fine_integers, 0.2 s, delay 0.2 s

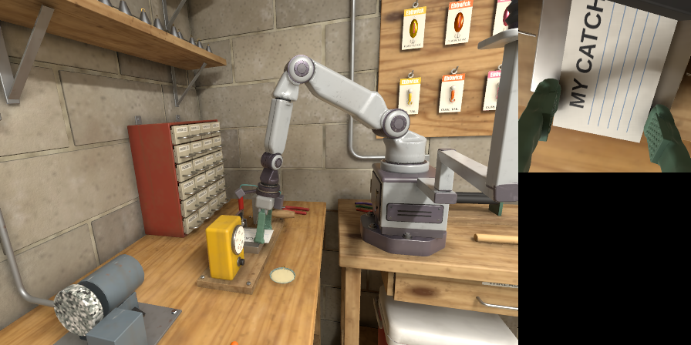R 396 147 937, 16 1 -99, -1 -100 -1, 72. Camera 191 825 1277, 29 -93 -22, -96 -28 -6
39554,14728,93705,-31243,183,-2579,7235

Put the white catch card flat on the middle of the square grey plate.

40326,14807,93420,-31314,165,-2571,8341
